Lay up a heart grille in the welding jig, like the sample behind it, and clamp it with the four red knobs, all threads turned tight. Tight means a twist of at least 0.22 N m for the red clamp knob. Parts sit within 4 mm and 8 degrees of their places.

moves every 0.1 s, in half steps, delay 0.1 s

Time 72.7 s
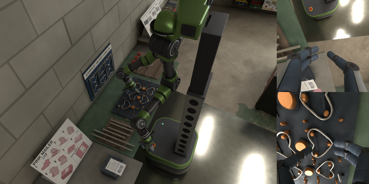C550 R473844533502600498410503543051t500465631i512534633m488534633e529744552 L501824400500600500571500429021t500520646i512481647m488481647e542751478

R535474572500566500500
R545490598500588500500
R551498615503606501500
R555502624503614501500
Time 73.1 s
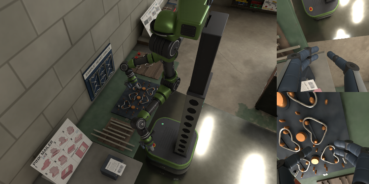C550 R478838544501600498430502571053t500465632i512535634m488535634e545750558 L501824400500600500571500429021t500520646i512481647m488481647e542751478

R559502627503618501500
R559502627500618500500
R557502628500618500500
R557502628502620499500
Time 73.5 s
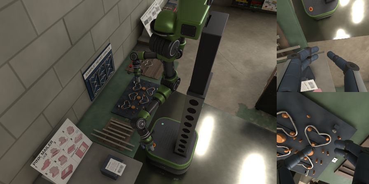C550 R488838566500600498492502600053t500465632i512535634m488535634e564754561 L501824401500600500571500429021t500520646i512481647m488481647e542751478

R557502628504620498500
R557502628504620498500
R555502629504618500500
R556502631504618500500
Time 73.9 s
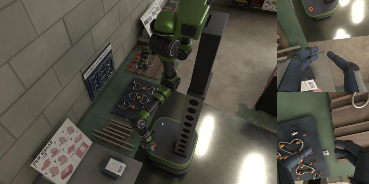C550 R497838588500600498561502579053t500465632i512535634m488535634e575754556 L501824401500600500571500429021t500520646i512481647m488481647e542751478

R556502631504620498500
R556502631502618499500
R552504623502614499500
R548506614504604498500
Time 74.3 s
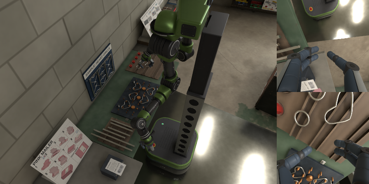C550 R507838611499600499598501519053t500465632i512535634m488535634e577754552 L501824400500600500571500429021t500520646i512481647m488481647e542751478

R538514592504584498500
R528524571504562498500
R517530543504536498500
R510530522502518499500
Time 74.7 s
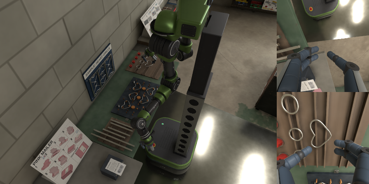C550 R515839628499600499594501465053t500465632i512535634m488535634e575754554 L501824401500600500571500429021t500520646i512481647m488481647e542751478

R504520509502506499500
hold
R500504500
hold
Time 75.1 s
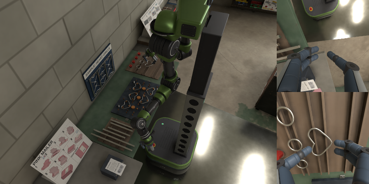C550 R516843631499600500591500458053t500465632i512535634m488535634e574754556 L501824401500600500571500429021t500520646i512481647m488481647e542751478

hold
R499510498
R497518499
R498524501499500498500
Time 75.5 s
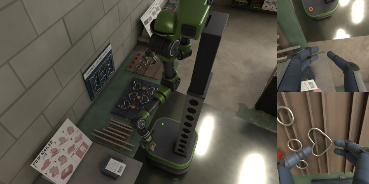C550 R516844631500600500591500458053t500465632i512535634m488535634e574754556 L501824401500600500571500429021t500520646i512481647m488481647e542751478

R498528501t500503497i500497497m500497497
R498526501t500503499i500497499m500498499
R500522500t500502497i500497497m500498497
R500516500t500503499i500498499m500498499
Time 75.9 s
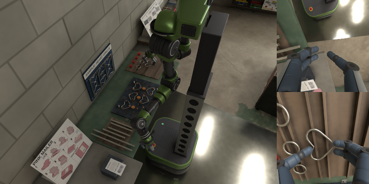C550 R515848631501600500591499458048t500467631i512532632m488533632e572754558 L501824401500600500571500429021t500520646i512481647m488481647e542751478

Rt500499500i500501500m500501500
R502506499t500499500i500500499m500500499
hold
Ri500496499m500495499
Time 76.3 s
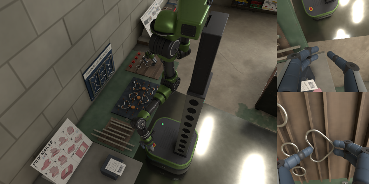C550 R515849631500600500591500458047t500467630i512532631m488532631e572754559 L501824400500600500571500429021t500520646i512481647m488481647e542751478

R500504500i500495500m500495500
Rm500495500
Rt500503499i500499499m500499499
Rt500505498i500499499m500499499
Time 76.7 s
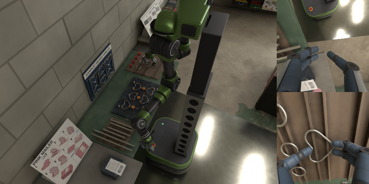C550 R515849631500600500591500458046t500466630i512529631m488529631e572754559 L501824400500600500571500429021t500520646i512481647m488481647e542751478

R500504500t500507498i500497499m500497499
hold
Ri500496499m500496499
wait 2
R500502500t500506498i500495498m500495498
R500500500
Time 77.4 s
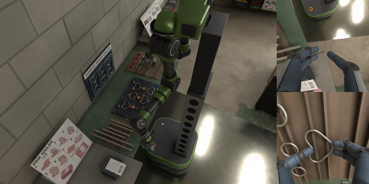C550 R515849631500600500591500458044t500469628i512530631m488530631e572754559 L501824400500600500571500429021t500520646i512481647m488481647e542751478

R502492499t500508498i500494498m500494498
R501482497
R498466486500492500500
R493456470500480500500t500509497i500492498m500492498
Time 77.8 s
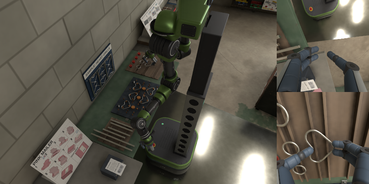C550 R515847631501600500591499458043t500469629i512530631m488530631e572754558 L501824401500600500571500429021t500520646i512481647m488481647e542751478

R488458441500462500500t500510496
R483472415499444498500
R478486385499424498500
R473496365499410498500
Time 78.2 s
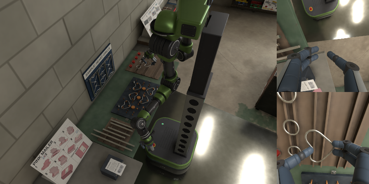C550 R513841620501600500598499482043t500469629i512529631m488530631e576754552 L501824401500600500571500429021t500520646i512481647m488481647e542751478

R472500352499402498500
R470502349497398499500
R469502347497398499500
R471502346497398499500
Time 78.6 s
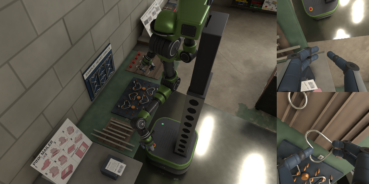C550 R508840595503600502592497540043t500469629i512529631m488530631e583753548 L501824400500600500571500429021t500520646i512481647m488481647e542751478

R471502346499398498500
R471502346499398498500
R471502346499398498500
R469502347500398500500
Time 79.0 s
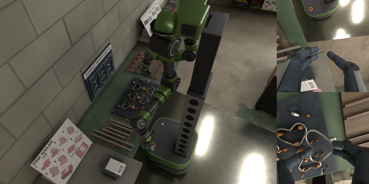C550 R503840568503600504552495585043t500469629i512529631m488530631e586753552 L501824400500600500571500429021t500520646i512481647m488481647e542751478

R469504347500398500500
R469504347498398501500
R471502346497398499500
R470502344499398498500
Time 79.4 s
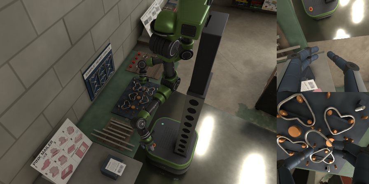C550 R497840541499600506493494600043t500469629i512529631m488530631e579754558 L501824401500600500571500429021t500520646i512481647m488481647e542751478

R468502345500398500500
R469502347500398500500
R471500355500404500500
R474502367500412500500
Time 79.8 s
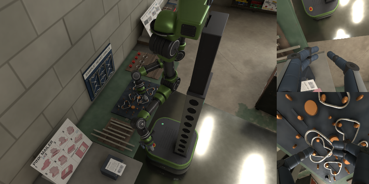C550 R492841515496600506437493577043t500469629i512529631m488530631e561754555 L501824400500600500571500429021t500520646i512481647m488481647e542751478

R479508393498430501500
R486516423498448501500
R492522455497470499500
R497522479
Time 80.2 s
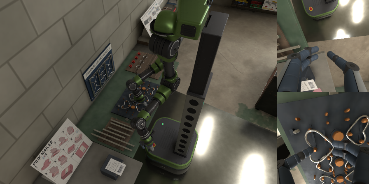C550 R489842497493600504411492545043t500469629i512529631m488530631e545749543 L501824400500600500571500429021t500520646i512481647m488481647e542751478

R499516494500496500500
hold
hold
hold
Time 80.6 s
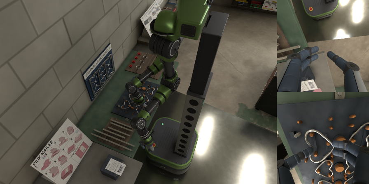C550 R488845495493600503410493542043t500469629i512529631m488530631e541747540 L501824400500600500571500429021t500520646i512481647m488481647e542751478

R503504501497500497500
R503508501494498496500
R501512502
R501516502497498497500
R501520502
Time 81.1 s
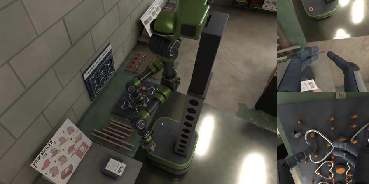C550 R488845495495600501409495542043t500469629i512529631m488530631e540747540 L501824400500600500571500429021t500520646i512481647m488481647e542751478

R501520502
R501518502
R500514500
R503510501
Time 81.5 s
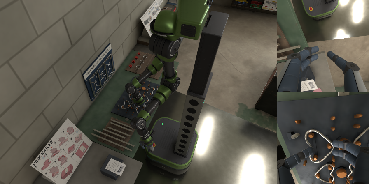C550 R488848495496600500409496541043t500469629i512529631m488530631e537745538 L501824400500600500571500429021t500520646i512481647m488481647e542751478

hold
R502504499
R500504500
hold
hold
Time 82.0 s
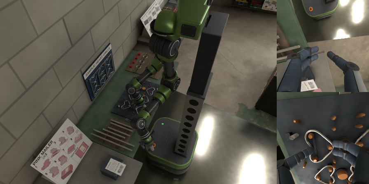C550 R488850495496600500409496541043t500469629i512529631m488529631e537745538 L501824400500600500571500429021t500520646i512481647m488481647e542751478

hold
R500502500t500506498i500496499m500496499
R500500500t500501500i500499500m500499500
Rt500498500i500502500m500502500
R500498500t500497502i500503500m500503500
R501492502
R501482502t500500501i500499499m500499499
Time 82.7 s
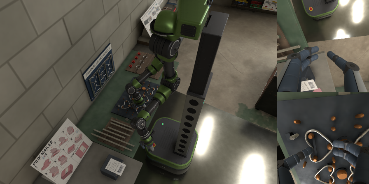C550 R488849495496600500409496541047t500467630i512531631m488531631e537745538 L501824400500600500571500429021t500520646i512481647m488481647e542751478

R502466504500502500500t500504498i500496499m500496499
R502452508500504500500t500508496i500494498m500494498
R503452525500512500500t500501499i500499500m500499500
R502458547500524500500t500499501i500501501m500501501
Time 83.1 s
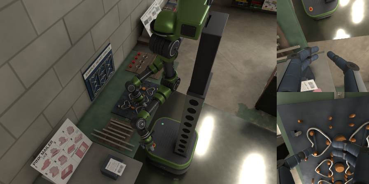C550 R488843496496600500410496543039t500471628i512528630m488528629e541747541 L501824400500600500571500429021t500520646i512481647m488481647e542751478

R501474579500540500500
R500488606500556500500
R500498630499568498500i500501500m500501500
R502502642499574498500
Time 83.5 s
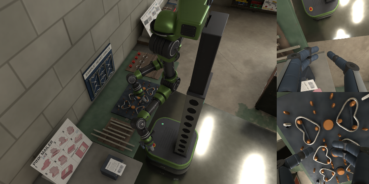C550 R488838510496600501423496564043t500469629i512529631m488529631e551751549 L501824400500600500571500429021t500520646i512481647m488481647e542751478

R501502651499578498500
R501502651502578499500
R501502651502578499500
R501504651502578499500
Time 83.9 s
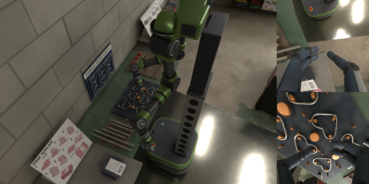C550 R488838537498600501461498592044t500469630i512530631m488530631e562754557 L501824400500600500571500429021t500520646i512481647m488481647e542751478

R500504654500580500500
R500504654500580500500
R500502652500580500500
R500502652502578499500
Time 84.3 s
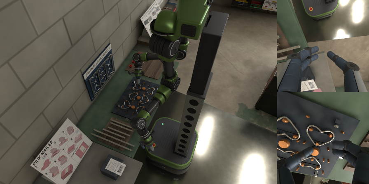C550 R488838563500600501508499600044t500469630i512530631m488530631e568754559 L501824400500600500571500429021t500520646i512481647m488481647e542751478

R500502652502578499500
R499504655502580499500
R499504655502580499500
R500502652502578499500
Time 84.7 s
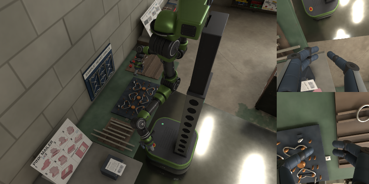C550 R488838590501600500553500585044t500469630i512530631m488530631e567754561 L501824400500600500571500429021t500520646i512481647m488481647e542751478

R500502643503574501500
R500506628501566502500
R499516602501552502500
R499526575502538499500
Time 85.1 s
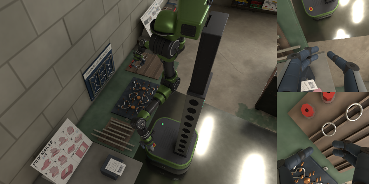C550 R488839614500600499584500554044t500469630i512530631m488530631e562753567 L501824401500600500571500429021t500520646i512481647m488481647e542751478

R500530544502522499500
R501528522
R501518506503504501500
hold
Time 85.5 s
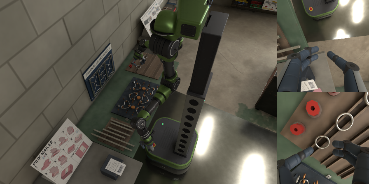C550 R488843622500600499590500543044t500469630i512530631m488530631e559752573 L501824401500600500571500429021t500520646i512481647m488481647e542751478

hold
hold
R500510500
R500518500
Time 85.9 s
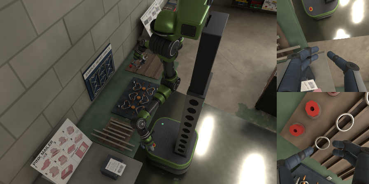C550 R488844622500600500591500542044t500469630i512530631m488530631e559752573 L501824401500600500571500429021t500520646i512481647m488481647e542751478

R500524500
R501526497
R501524497
R500520500t500504500i500496500m500496500
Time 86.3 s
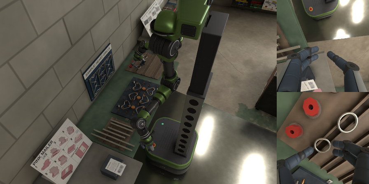C550 R488847622500600500591500542044t500469630i512530631m488530631e557752574 L501824401500600500571500429021t500520646i512481647m488481647e542751478

R500514500t500505500i500495500m500495500
R500510500t500505500i500495500m500495500
Rt500505500i500495500m500495500
Rt500502500i500495500m500498500
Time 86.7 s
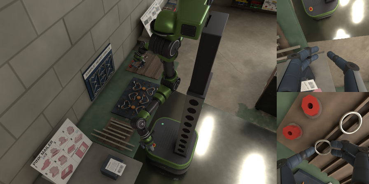C550 R488849622500600500591500542035t500473629i512525631m488526631e556751575 L501824400500600500571500429021t500520646i512481647m488481647e542751478

Rt500501500i500499500m500499500
Rt500505498i500496498m500496498
Rt500511495i500492496m500492496
Rt500510495
Rt500510496i500492497m500491497
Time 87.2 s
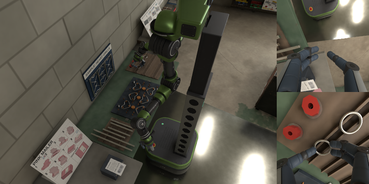C550 R488849622500600500591500542031t500476628i512524631m488525630e556751575 L501824401500600500571500429021t500520646i512481647m488481647e542751478

Ri500491497
hold
Rt500511495i500490496m500490496
hold
Rt500512494m500489496
hold
Rt500513494i500489495
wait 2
R504496498
R503486497499498498500
R504468485500496500500
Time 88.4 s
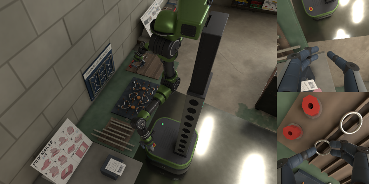C550 R488849622500600500591500542031t500476628i512524631m488524630e556751575 L501824401500600500571500429021t500520646i512481647m488481647e542751478

R505456469500490500500
R510458440498484501500
R514468412498476501500
R520484381498466501500
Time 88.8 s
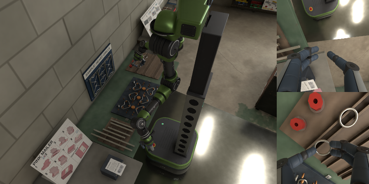C550 R489843617500600500588500547030t500476628i512524631m488524630e561753570 L501824401500600500571500429021t500520646i512481647m488481647e542751478

R524494361499460503500
R525500350497456503500
R527502344496456502500
R526502345496456502500
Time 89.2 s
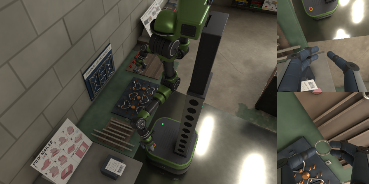C550 R492840594499600499576501565030t500476628i512524631m488524630e571754559 L501824401500600500571500429021t500520646i512481647m488481647e542751478

R526502347496456502500
R523502355496458502500
R522504366496462502500
R517514393496470502500
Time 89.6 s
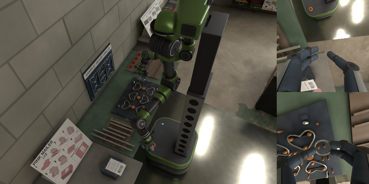C550 R497840568499600498556502583030t500476628i512524631m488524630e582754554 L501824400500600500571500429021t500520646i512481647m488481647e542751478

R514524421496478502500
R508530455496488502500
R503528479
R499518494498498501500
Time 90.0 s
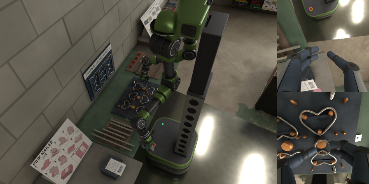C550 R499843552499600497543503590030t500476628i512524631m488524630e585753556 L501824400500600500571500429021t500520646i512481647m488481647e542751478

R499510498
hold
hold
hold
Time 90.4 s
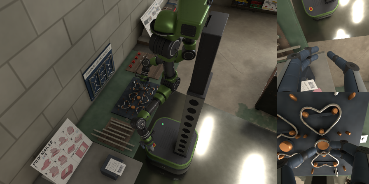C550 R499846551498600496542504591030t500476628i512524631m488524630e584754556 L501824400500600500571500429021t500520646i512481647m488481647e542751478

R500504500502500504500
R498506501501500506500
R500510500501500506500
R500514500503500505500
R500518500
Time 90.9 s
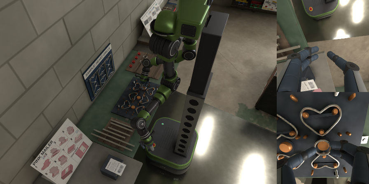C550 R499846551496600497542505591030t500476628i512524631m488524630e585753556 L501824400500600500571500429021t500520646i512481647m488481647e542751478

R500518500501500502500
R498516501
R500512500
R500508500
